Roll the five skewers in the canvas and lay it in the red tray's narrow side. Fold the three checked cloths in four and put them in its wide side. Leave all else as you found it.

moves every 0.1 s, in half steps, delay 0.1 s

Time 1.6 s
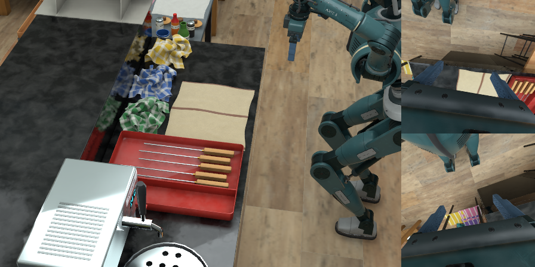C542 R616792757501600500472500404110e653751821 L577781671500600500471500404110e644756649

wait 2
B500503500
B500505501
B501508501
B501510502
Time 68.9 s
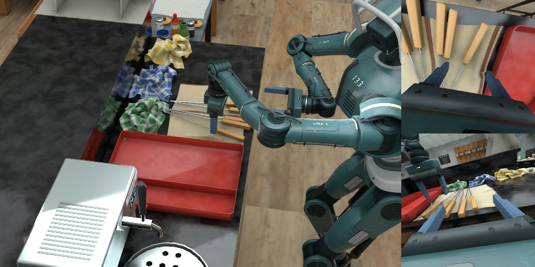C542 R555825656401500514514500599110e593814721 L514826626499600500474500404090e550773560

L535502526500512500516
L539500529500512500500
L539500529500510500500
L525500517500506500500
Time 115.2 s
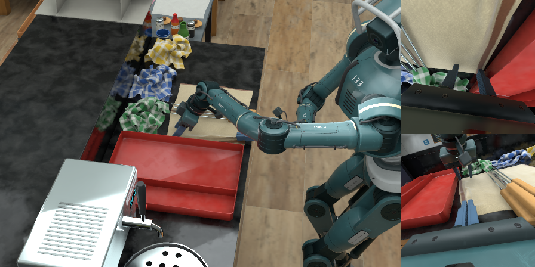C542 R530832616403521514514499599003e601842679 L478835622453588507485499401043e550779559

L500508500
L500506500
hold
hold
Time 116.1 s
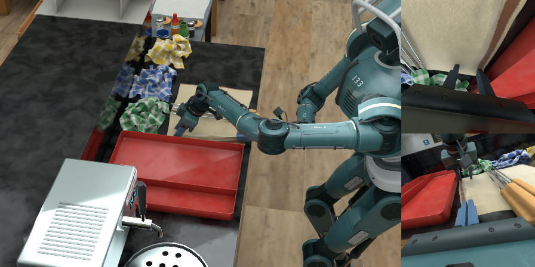C542 R530832616403521514514499599003e601842679 L478836622453588507485500401038e550780560

L501504506500500500497
L501504506
L501504506500500500497
L502504508
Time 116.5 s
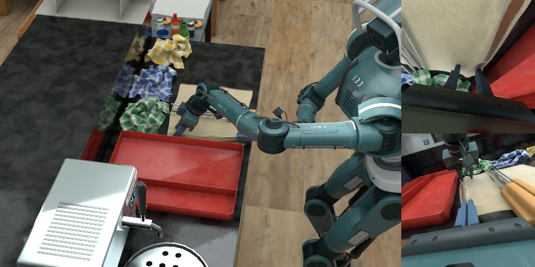C542 R530832616403521514514499599003e601842679 L479836623453588507486500401032e550780561

L501504506500500500497
L501504506
L501504506501500498497
L501504506
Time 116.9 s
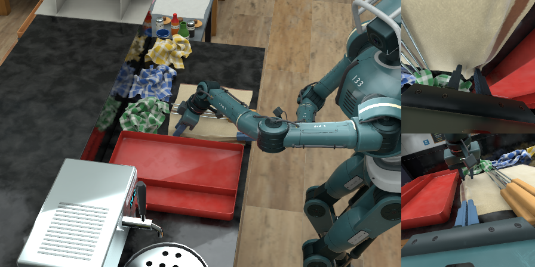C542 R530832616403521514514499599003e601842679 L479836625453588507486500401026e550780562

L501504506500500500497
L501504506
L501502506500500500497
L501502503
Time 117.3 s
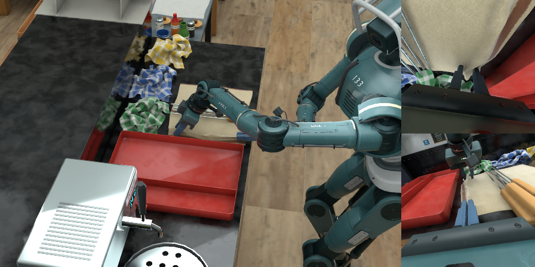C542 R530832616403521514514499599003e601842679 L479836626453588507486500401021e550780562

L500502500500502500497
L500502500
L500502500500500500497
hold
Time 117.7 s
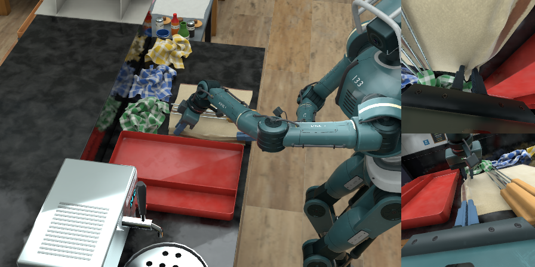C542 R530832616403521514514499599003e601842679 L479836626453588507485500401015e550780562

L500502500498500499497
R499498502497500501500 L499498502
R501488506483504503500 L499484504501500498497
R502478511468506505500 L500470507
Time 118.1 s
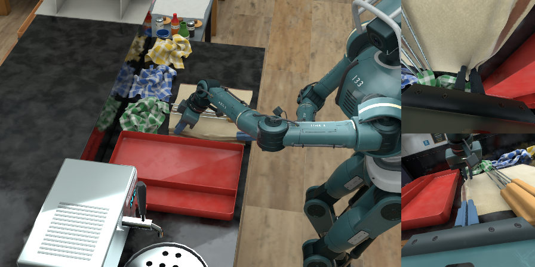C542 R530831616403521514515502599003e601842679 L479836626453588506485499401009e550780563

R503474514464508507500 L502464508500500500497
R503474517464508507500 L502466511
R502476518464508507500 L503470514
R504478519464508507500 L502474516
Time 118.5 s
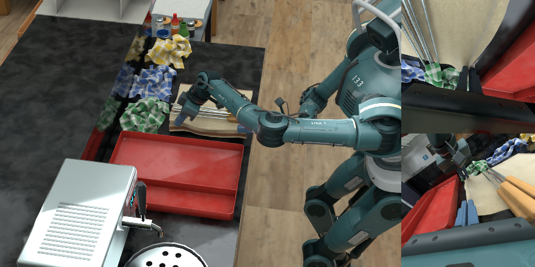C542 R531826620403521514519530594003e604843679 L479829628453588507485500401006e550777564

R504478522464508507500 L502474518501500503500
R505478525464508507500 L504476519
R505480528464508507500 L504478522e503484517
R505480528464508507500 L505480525e503484524
